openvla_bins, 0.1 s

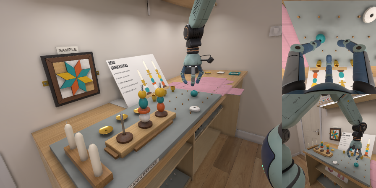R 278 -66 754, 9 95 30, -96 16 -24, 52, tips 0 -34 147, 29 17 147, -30 17 147. Base. Camera 1109, -9 -95 -31

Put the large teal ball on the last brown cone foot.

134 131 135 128 128 128 93 128 128 128 128 128 128 128 128 128 128 128 128
